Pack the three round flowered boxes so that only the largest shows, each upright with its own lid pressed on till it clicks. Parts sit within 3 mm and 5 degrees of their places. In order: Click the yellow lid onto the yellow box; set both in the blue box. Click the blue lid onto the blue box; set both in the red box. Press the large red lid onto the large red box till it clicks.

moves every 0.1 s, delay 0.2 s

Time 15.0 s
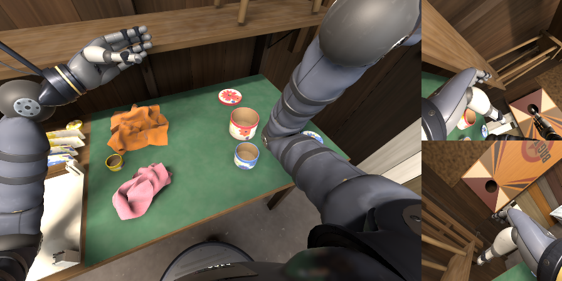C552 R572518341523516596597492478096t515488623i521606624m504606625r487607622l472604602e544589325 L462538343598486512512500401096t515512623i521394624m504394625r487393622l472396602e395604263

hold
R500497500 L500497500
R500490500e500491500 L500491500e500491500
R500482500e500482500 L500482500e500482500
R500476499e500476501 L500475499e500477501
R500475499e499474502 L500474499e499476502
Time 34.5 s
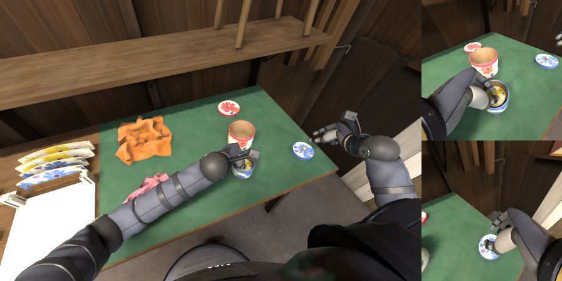C552 R594623352455580540567500574015t515525624i515568625m506544574r490540566l479539560e603613238 L527636332550586501501500400002t516465624i516441625m507455564r490457556l478458551e434617271

R500520500 L500499500t500503500i500497500
R500512500 Lt500504500i499496500
L500497500t500508500i500493500m500502503r500500502l500500502
L500489500i500494500m500501505r500502505l500500503
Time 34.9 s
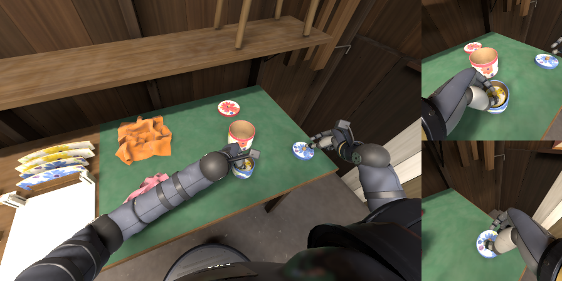C552 R594632352455580540567500574015t515525624i515568625m506544574r490540566l479539560e600615236 L527636332550587501501500400006t516468625i516438625m507455564r490457558l478459552e434617271

L499481497r500501504l501501503
L495478484504498501500t499501500m499500503r500500503
L490478469509496503500m499500502r500500502l501502503e492506491
L484479462511497505500m500500502r500500502e486506489
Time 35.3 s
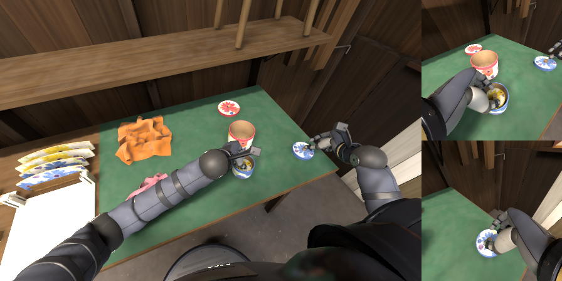C552 R594633352455580540567500574015t515525624i515568625m506544574r490540566l479539560e600615236 L527630331550587501501501400016t516475625i516432625m507456569r490458562l478460555e433616271

L477479464511499508500m500500502l501501502e482502492
L470480472509504510500m500500502r500501501l500500502e475496499
L464482481507508511500m500500502r500501501e467490503
L460488487507510509500m500500502r500501501e457488497
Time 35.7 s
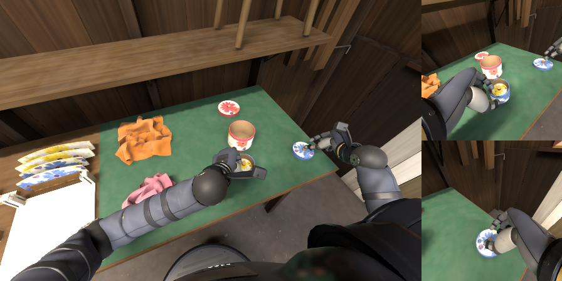C552 R594632352455580540567500574015t515525624i515568625m506544574r490540566l479539560e600615236 L519621317542589517503517402016t515475625i516431626m506457572r490458564l479462558e426617268

L461494489507509506500r500501501e452488488
L469499489507506502500e459492482
L480501491505503499500
L491502495
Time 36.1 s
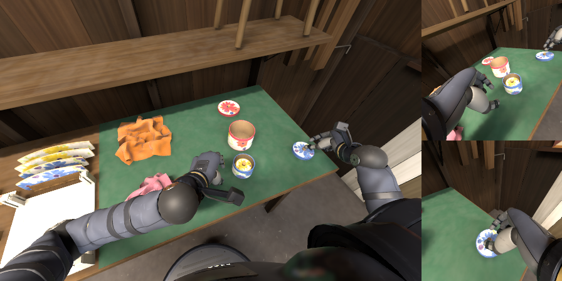C552 R594632352455580540567500574015t515525624i515568625m506544574r490540566l479539560e600615236 L503616311535591522489527404016t515475625i516431626m506457574r490460566l478461559e408613264

L498501499501501499500
L500500500
L500500500500500500500
hold
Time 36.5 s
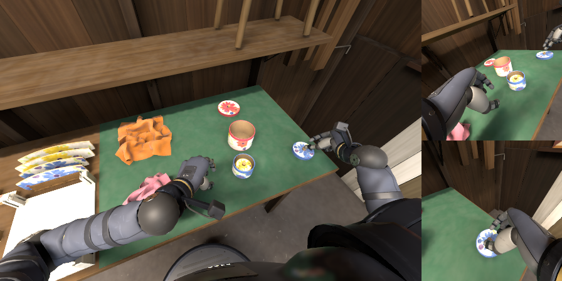C552 R594632352455580540567500574015t515525624i515568625m506544574r490540566l479539560e600615236 L499617310537590525487531406016t515475625i516431626m506457574r490460566l478461559e404613261

L500500500
hold
hold
R499510500t500506500i500496500
R499520500
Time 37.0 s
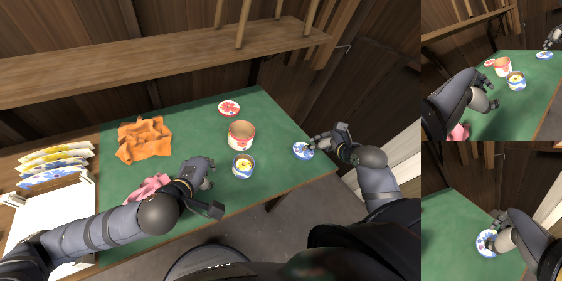C552 R594632352455580540567500574015t515525624i515568625m506544574r490540566l479539560e600615236 L499617310537590524487531406016t515475625i516431626m506457574r490460566l478461559e404613261

R499522501t500505500i500496500
R500518500t500504500i500495500
R500510500t500504500
Rt500504500i500495500
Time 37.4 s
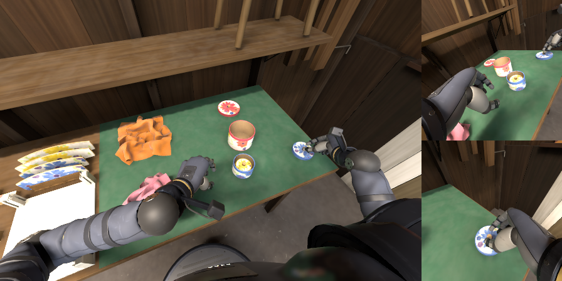C552 R594640352455580540567500574007t515531624i515564625m506543574r490540566l479539560e597617235 L499617310537590524487531406016t515475625i516431626m506457574r490460566l478461559e404613261

R500502500t500505500i501495500
Rt499505500i500499500
Rt499503499i500497499
Rt499507497i501492497m500500499r500500498l500500499
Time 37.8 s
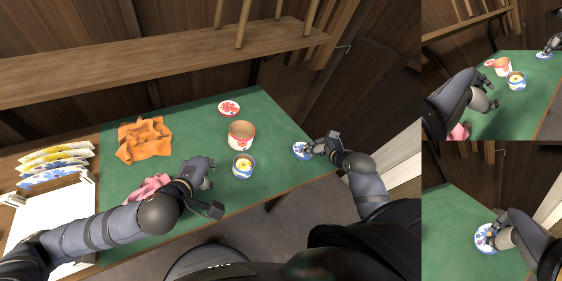C552 R594641353455580541567500574002t516534625i516560626m506543574r490540566l479539560e597617235 L499617310537590525487531406016t515475625i516431626m506457574r490460566l478461559e404613261

Rt500511496i502488496m500500497r500500497l500500497
Rt500512496i502488496l501500497
Rm500500497r500500497
Rm500500497r500500497l501501498
R499500500m500500497r500500497l500500498
R496491499
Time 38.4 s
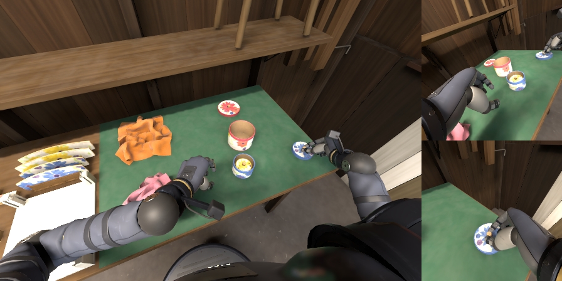C552 R594641353455580540567500574001t516535624i516559625m506544570r490540562l479539557e597617235 L499617310537590524487531406016t515475625i516431626m506457574r490460566l478461559e404613261

R492481497t500509497i502490497m500500497r500500497l500500498
R481477494500497500500t500506498i501494498m500500497l500501498e505496498
R471480491500492500500t500505499i501495499m500500497r499501498
R466485490500486500500m500500499r499502500
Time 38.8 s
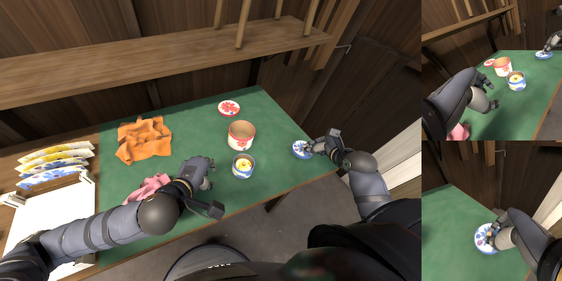C552 R591636351455580540567500574001t516535624i516559625m506544567r490540559l479540554e598616234 L499617310537590524487531406016t515475625i516431626m506457574r490460566l478461559e404613261

R466487490500483500500t500507498i501493498
R461487489500481500500t501508497i501492497r500501500
R455486487500481500500t501509497i501491497m500501499r500501499l500501499
R452486486500481501500t501508498i501493498r500501498
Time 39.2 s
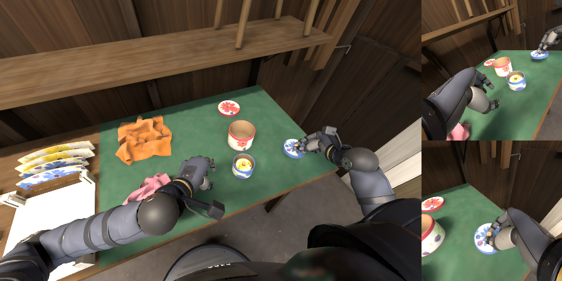C552 R577630347448580530550500586002t515535624i516559626m506544565r490542558l478541553e603612234 L499617310537590524487531406016t515475625i516431626m506457574r490460566l478461559e404613261

R451485485500481501500t501509497i501492497m500500498
R452485486500481500500t501510497i501490497l500500499
R454487487500481500500t501511497i501489497m500500499
R460489489500481501500i502489496
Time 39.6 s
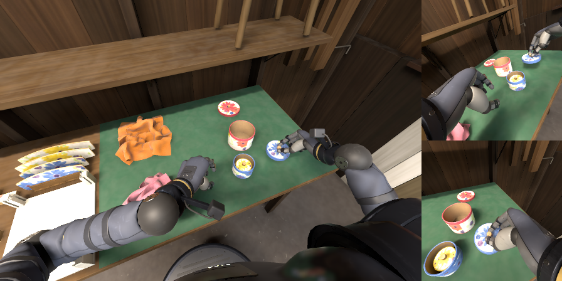C552 R556624340442580515524500597002t515535624i516559625m507545564r490543557l478542552e607609238 L499617310537590524487531406016t515475625i516431626m506457574r490460566l478461559e404613261

R467491491500481501500r500501499
R469494492500485500500i502489496
R469497492500490500500
R475502492500495500500t502510497i501491497m500500499
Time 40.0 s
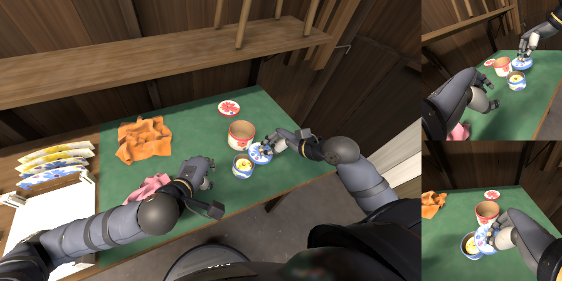C552 R539619335440580499497500600002t515535624i516558625m507545563r490543556l478542551e611607248 L499617310537590524487531406016t515475625i516431626m506457574r490460566l478461559e404613261

R483506494t502509497i501492497
R491506497t501505499i500496499m500500501r500499501
R497502500500500501500m500500502r500499502l501500501
Ri501495499m500499503r500499502l501499502
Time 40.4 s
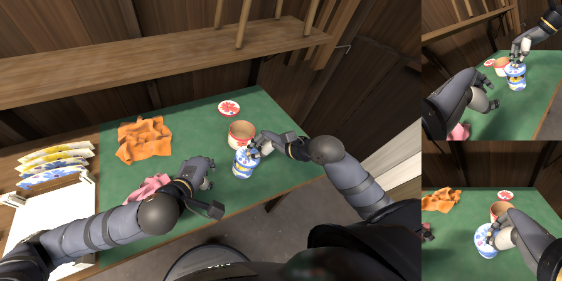C552 R530621332441580494491500600002t516535624i516559625m507545563r490543556l478542551e609610251 L499617310537590524487531406016t515475625i516431626m506457574r490460566l478461559e404613261

Rr500499502
hold
hold
R501508500
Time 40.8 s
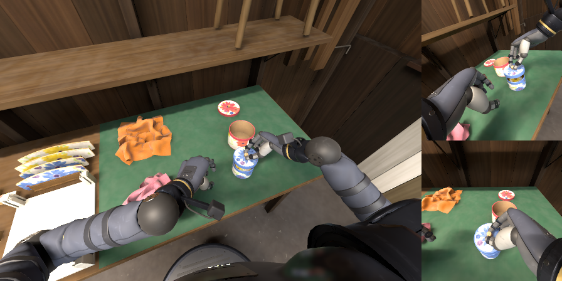C552 R530621332440580494491500600002t516535625i516560626m507544565r490542559l479541553e608610250 L499617310537590524487531406016t515475625i516431626m506457574r490460566l478461559e404613261

R500516500
R500518500
R500515500
R500512499
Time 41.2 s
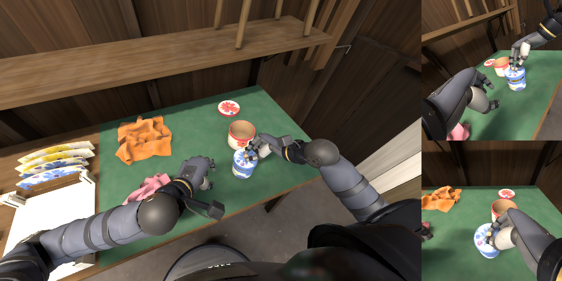C552 R529625332440580494491500600002t516535625i516560626m507544566r490542559l479540553e607610248 L499617310537590524487531406016t515475625i516431626m506457574r490460566l478461559e404613261

R500511499
R500507500
hold
Rt501506498i501494498m500500501l500500501
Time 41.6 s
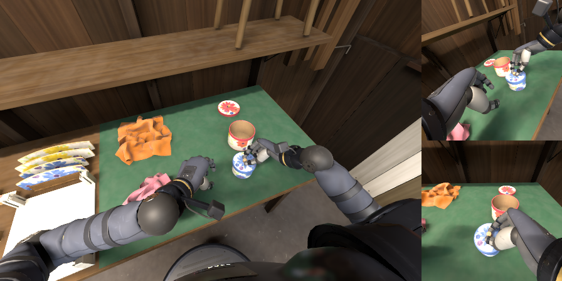C552 R530630332440580495491500600002t516535625i516560626m507544566r490542559l479540553e607611246 L499617310537590524487531406016t515475625i516431626m506457574r490460566l478461559e404613261

Rt501507498i501492498
Rt501509497i501491497m500501499r500501499l500501499
R500503500t500510497i501490497m500501498r500501498
R500505500t500511496i501489496m500501498l500501498
R500507500m500500498r500501498
R500510500i502489496
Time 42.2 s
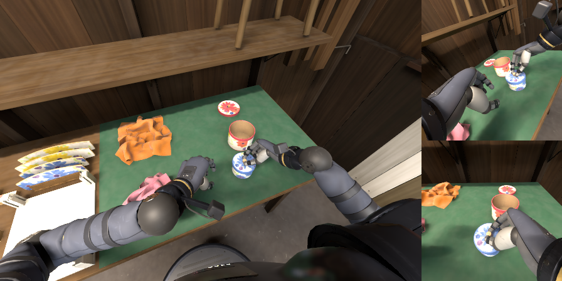C552 R530630332440580495491499600002t517535624i516559626m507545565r490543558l478541553e607611246 L499617310537590524487531406016t515475625i516431626m506457574r490460566l478461559e404613261

hold
R500509499
R500505499
R500500499
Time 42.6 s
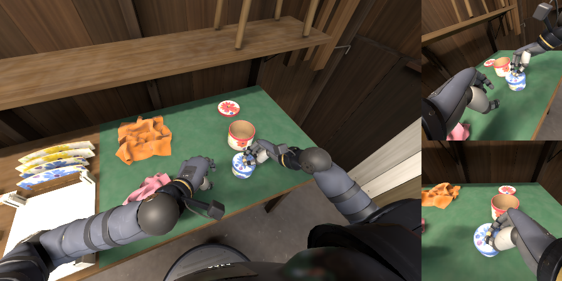C552 R530631333439579495491499600002t517535624i516558625m507545563r490543556l478542552e606611246 L499617310537590525487531406016t515475625i516431626m506457574r490460566l478461559e404613262

R500494500
R500488500
R500484500t501508498i501492498l500500499
R499487499t501505499i501495499m500500501r500499500l501500500
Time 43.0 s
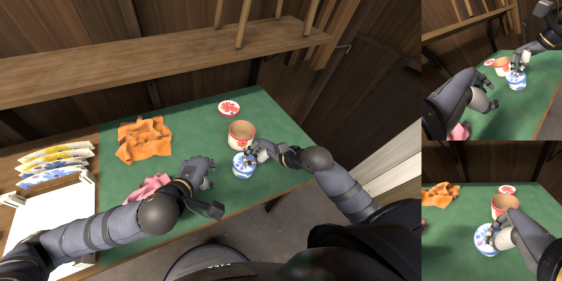C552 R530629332440580494491500600001t516535624i516559625m507545563r490543556l478542552e607611247 L499617310537590524487531406016t515475625i516431626m506457574r490460566l478461559e404613261

R499493500m500500502r500499502l501499501
R500497500l501499502
Ri500494498m500500502
hold
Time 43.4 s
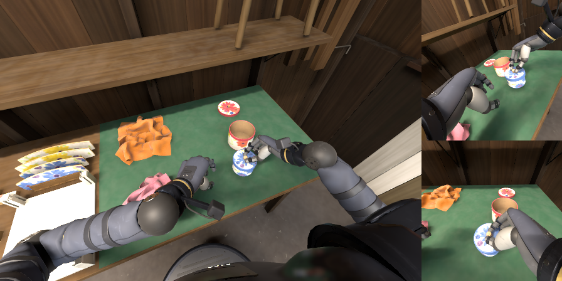C552 R530625332440580495491500600002t516535624i516559626m507545565r490542558l479541552e608610248 L499617310537590524487531406016t515475625i516431626m506457574r490460566l478461559e404613261

hold
Rm500500501r500499501l500500501
R500498500
R500490502
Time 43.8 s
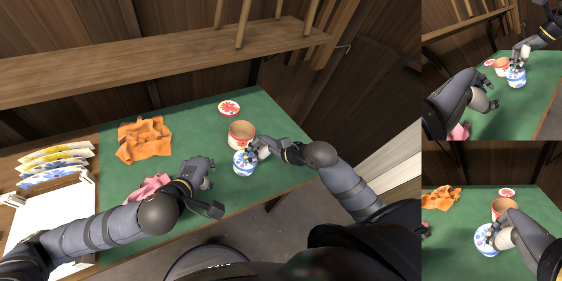C552 R530625332440580494491500600002t516535624i516559626m507544566r490542558l479541553e608610248 L499617310537590524487531406016t515475625i516431626m506457574r490460566l478461559e404613261

R500480505
R500470512500502500500
R501465521500505500500t502506498
R501465530500507500500t502507498i501493498
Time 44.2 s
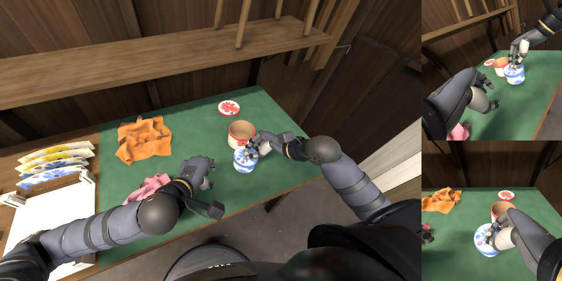C552 R530618335440580495492500600002t516535624i516559626m507544567r490541559l478541554e609609254 L499617310537590524487531406016t515475625i516431626m506457574r490460566l478461559e404613261

R501470537500508500500t501508497i501492497m500500499r499501499l500500499
R502478542500510500500t501510497i502491497m500500498r499501498l500501498
R502485544500510500500t501511497i502490497m500500497
R501495542500510500500i502489496r500501498l500501498
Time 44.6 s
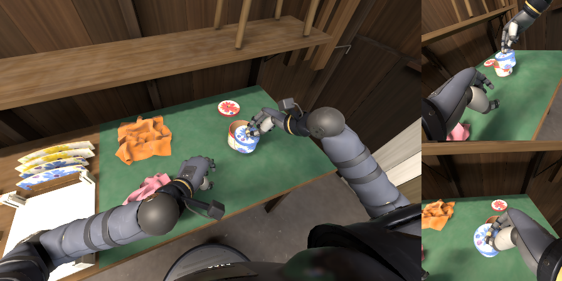C552 R530605350440580502504500600002t517535624i516559625m507545566r490542558l478541553e607607273 L499617310537590524487531406016t515475625i516431626m506457574r490460566l478461559e404613261

R501504538500510500500t501511497
R501510525
R501512511501502500500
R501509503
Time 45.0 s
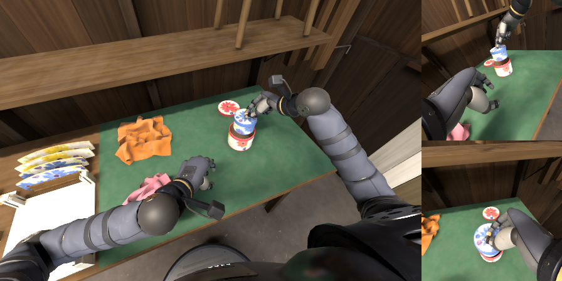C552 R531605366441580509516501599001t517535624i516558625m507545564r490543556l478542551e601608283 L499617310537590524487531406016t515475625i516431626m506457574r490460566l478461559e404613261

R500504500
hold
hold
hold
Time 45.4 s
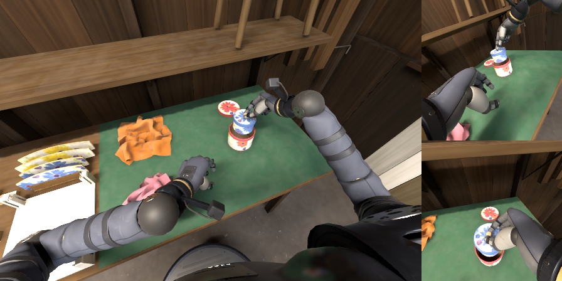C552 R531608367441580510516500599001t517535624i516558625m507544563r490543556l478542551e601609282 L499617310537590524487531406016t515475625i516431626m506457574r490460566l478461559e404613261

R500508500
R499518500
R499524500
R499526500
R500526500
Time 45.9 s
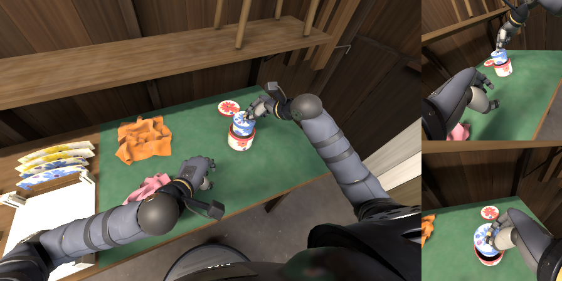C552 R531613367441580510516500599001t517535624i516558625m507544563r490543556l478542551e600611279 L499617310537590524487531406016t515475625i516431626m506457574r490460566l478461559e404613261

R500526499t502512496m500501499
R500524499
R500521500
R500515500
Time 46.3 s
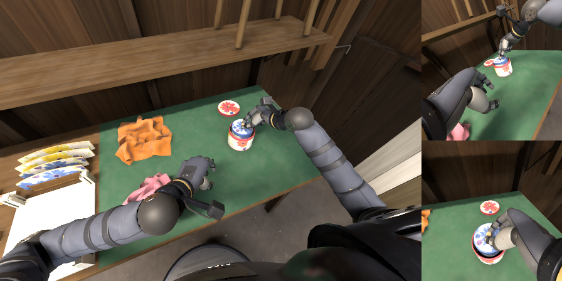C552 R531624367441580510516500599002t517535624i516558625m507545563r490543556l478542551e599614274 L499617310537590524487531406016t515475625i516431626m506457574r490460566l478461559e404613261

R500509500
R500504500
hold
hold
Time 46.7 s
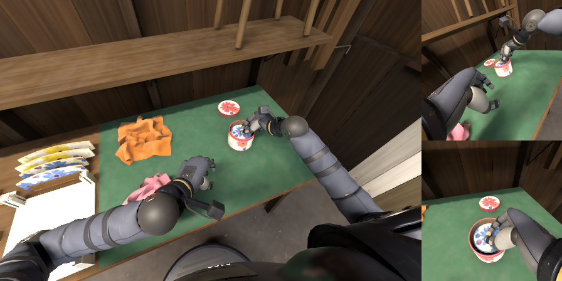C552 R531629367441580510516499599002t517535624i516559625m507545563r490543556l478542551e598615272 L499617310537590524487531406016t515475625i516431626m506457574r490460566l478461559e404613261

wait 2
R500500499t501506498i501494498
R500499499t500499500i500499500
R500498500t500498500i500501500
Rt500498500i500503500
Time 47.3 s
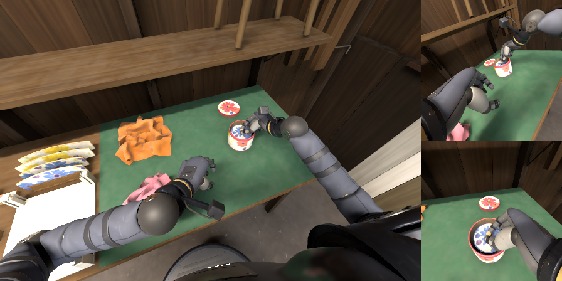C552 R531629367441580510516499599002t517535624i516559625m507545563r490543556l478542551e598615272 L499617310537590524487531406016t515475625i516431626m506457574r490460566l478461559e404613261

Rt500497500i499504500
R500498500t500493500i500507500m500500502r500499502l500499501
R500489500t499493500i499506500m500498507r500498504l501498505
R499481502m500499504r500499503l500499503
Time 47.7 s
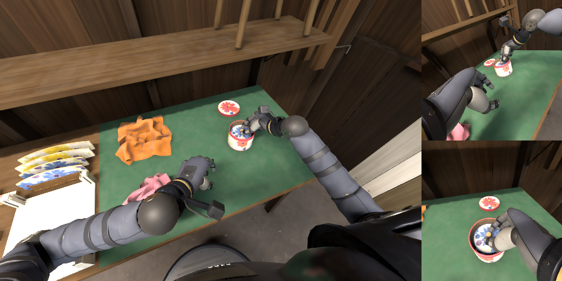C552 R531629367441580510516500599008t517531624i516563625m507545563r490543556l478542551e598615273 L499617310537590524487531406016t515475625i516431626m506457574r490460566l478461559e404613261

R497480516500501501500t499498500m499499507r500499507l501498503
R495486531501502504500m499498504r500499505l501498503
R493496542501503507500t499500500m500499504r500499505
R493504547502503508500m500500502r500500502
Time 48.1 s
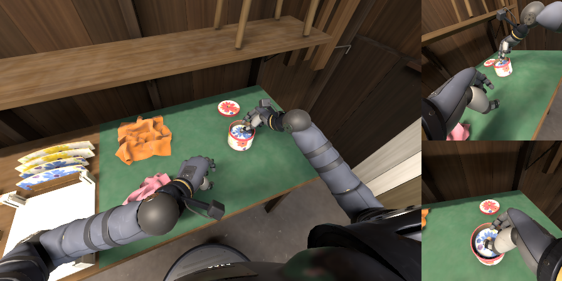C552 R530622371440579511517500598015t516525624i515568625m506543570r490541563l478539555e596614280 L499617310537590525487531406016t515475625i516431626m506457574r490460566l478461559e404613261

R493508548502504508500l500500502
R493510548502504508500m500501502
R493511548503504509500
R492513547503504510500l500501501
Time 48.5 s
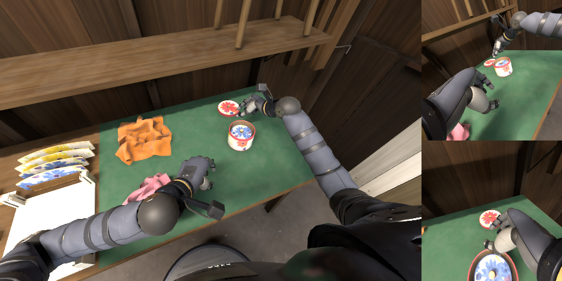C552 R527623391432571515522500598015t515525624i515568625m506543573r490540566l479538558e585614291 L499617310537590525487531406016t515475625i516431626m506457574r490460566l478461559e404613261

R493514545502504508500
R494514540502504506500
R496514529
R497513516
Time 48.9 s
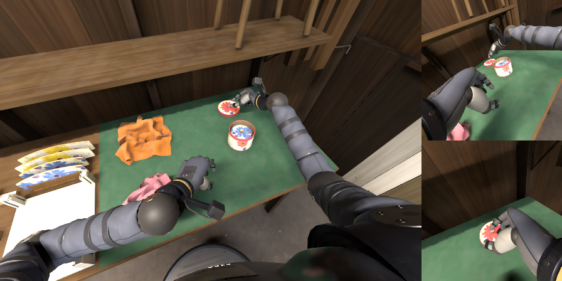C552 R524628411424562520526500597015t515525624i515568625m507543574r490540566l478539559e574612302 L499617310537590524487531406016t515475625i516431626m506457574r490460566l478461559e404613261

R499507507
R500503502
hold
hold
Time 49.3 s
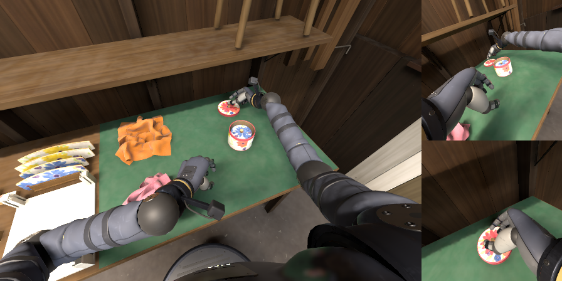C552 R522632418423560522528500596015t515525624i515568625m507543574r490540566l478539560e571610305 L499617310537590524487531406016t515475625i516431626m506457574r490460566l478461559e404613261

hold
R500506500t500505500i500496500
R499513500i500495500
R499517500t500505500i500495500
R499517500t500504500i501495500
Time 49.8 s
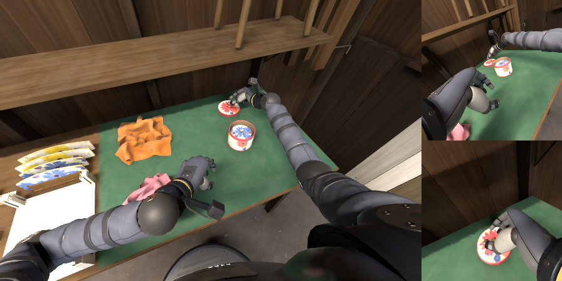C552 R523634418423560522528500596012t515528624i515566626m507543574r490540566l478539560e570611305 L499617310537590524487531406016t515475625i516431626m506457574r490460566l478461559e404613261

R500514500t500504500i501495500
R500511500t500504500i501494500
R500506500t499505500i500495500
Rt500502499i500498499
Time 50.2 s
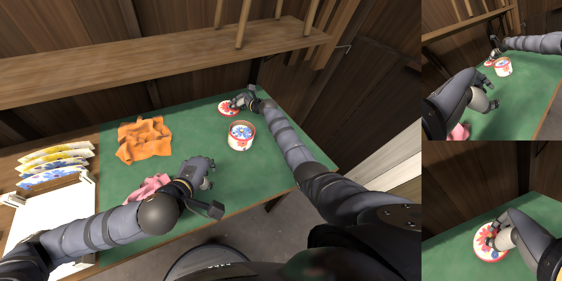C552 R522641418423560522528500596004t515533625i516560626m507543574r490540566l478539560e569611305 L499617310537590524487531406016t515475625i516431626m506457574r490460566l478461559e404613261

Rt500506498i501494498m500500499r500500499l501500499
Rt500510496i502490496m500500497r500500497l501500497
Rt500511496i502489496
Rt499511497i501488496m500500497r500500497l501500497
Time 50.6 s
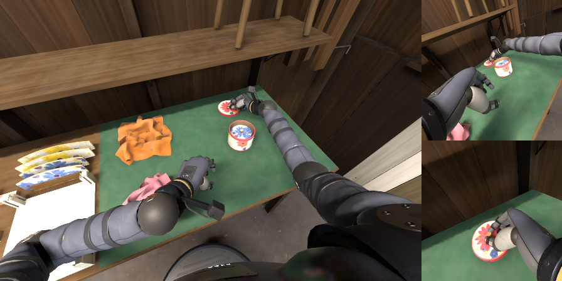C552 R522642418423560523528500596002t516534624i516558626m507544573r490540565l479539558e569611305 L499617310537590524487531406016t515475625i516431626m506457574r490460566l478461559e404613261

Rm500500497r500500497
Rm500500497l501500498
Rm500500497r500500497l500500498
hold
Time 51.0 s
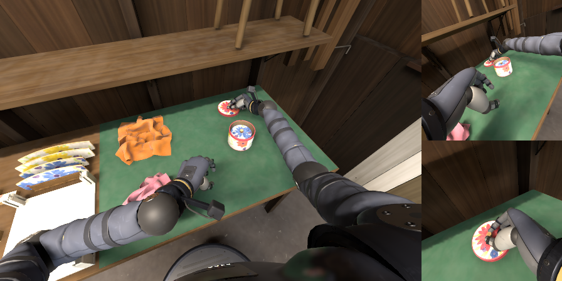C552 R522642418423560523528500596001t516535624i516558625m507544569r490540561l479539555e569611305 L499617310537590524487531406016t515475625i516431626m506457574r490460566l478461559e404613261

R500500499m500500497r500501497l500500498
R500491498
R501479495m500500497r500501498l500501498
R503467484t500508498i501492498
R505463471t501507498i501493498m500501498r499501499
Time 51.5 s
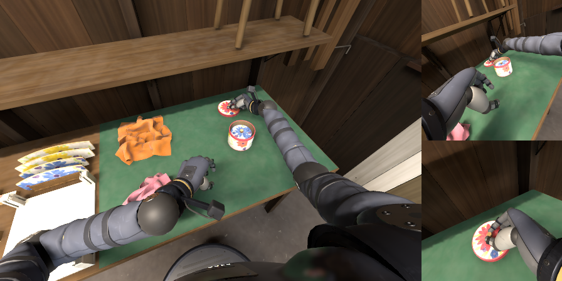C552 R522639417423560522528500596001t515534624i516558625m507544565r490541558l479539553e570612304 L499617310537590524487531406016t515475625i516431626m506457574r490460566l478461559e404613261

R507463464i501492497r499502499l500501500
R507465460t501509497i501491496
R507469458t501511496i502490496l500501500e527505474
R507473455t502512496i502489496
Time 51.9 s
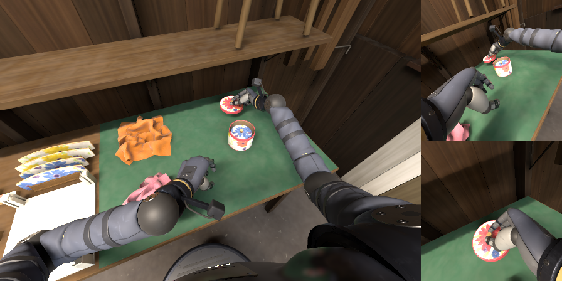C552 R525624405424560523528499596002t515534624i516558625m507545563r490542556l478541551e579615294 L499617310537590524487531406016t515475625i516431626m506457574r490460566l478461559e404613261

R508479452
R508486450t501511497
R508493450l500500499
R508499453
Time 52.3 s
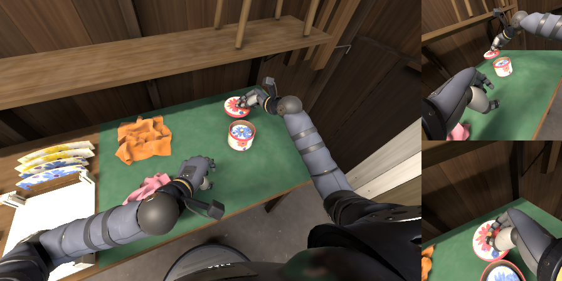C552 R528614385424560523529499596002t515535624i516558625m507545563r490543556l478541551e590617281 L499617310537590524487531406016t515475625i516431626m506457574r490460566l478461559e404613261

R506503465
R503504478
R501503490
Rt501508498i501492498
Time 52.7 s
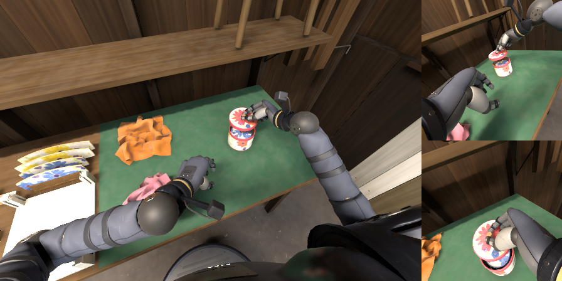C552 R531613368424560523528499596002t515535624i516558625m507545563r490543556l478541551e595619267 L499617310537590524487531406016t515475625i516431626m506457574r490460566l478461559e404613261

Rt501505499i500495499m500500501l501500501
Rm500499502r500499502l501500502
Rl501499502
Ri501494498m500500502r500499502l501499502
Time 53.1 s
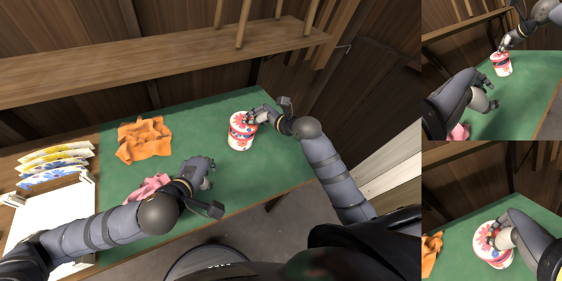C552 R531614367423560522528500596003t515534624i516559626m507545564r490543556l478541551e595619266 L499617310537590524487531406016t515475625i516431626m506457574r490460566l478461559e404613261

hold
hold
R500506500
R499513499
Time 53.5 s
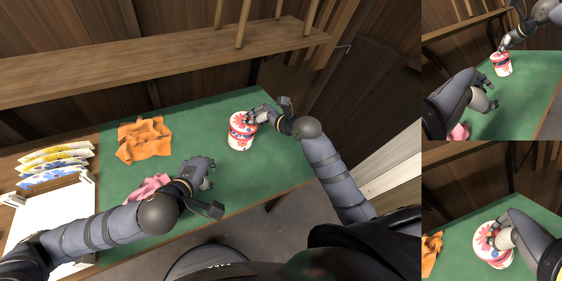C552 R531614367423560522528500596002t515534625i516558626m507544566r490542559l479540553e595618266 L499617310537590524487531406016t515475625i516431626m506457574r490460566l478461559e404613261

R499516499
R500515499
R500513500
R499510500
